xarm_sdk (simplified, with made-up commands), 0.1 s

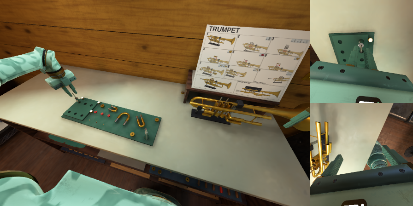R 361 -359 240, -1 0 -100, -87 -50 1, 110. L 468 605 96, 0 0 -100, 95 -30 0, 18. Base. Head 15 48. Camera 146 21 524, 65 17 -74, 26 -97 0
right.set_servo_cartesian([360.6, -359.5, 240.4, 179.4, 0.3, -60.1])
right.set_gripper_position(850)
left.set_servo_cartesian([468.1, 604.8, 95.7, 179.9, 0.1, 72.5])
left.set_gripper_position(143)
base.move(0.0, 0.0, 0.0)
head.move(15.0, 48.1)

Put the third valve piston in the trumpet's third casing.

right.set_servo_cartesian([360.4, -360.0, 240.3, 179.4, 0.3, -60.1])
left.set_servo_cartesian([467.7, 604.4, 81.5, 179.8, 0.1, 72.5])
base.move(0.0, 0.2, 0.0)
head.move(14.8, 48.1)
